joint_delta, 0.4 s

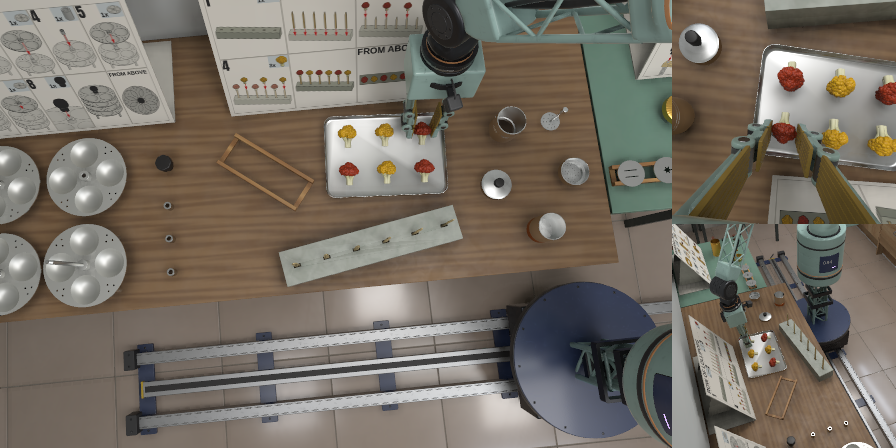R joints 52 54 89 9 46 35, 574 -630 857, 1 17 -99, 100 -6 0, 39. Torso joints 157. Base. Camera 789 -314 1807, -1 -13 -99, -99 10 0

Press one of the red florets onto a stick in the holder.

R503437570543427470495 B500500500
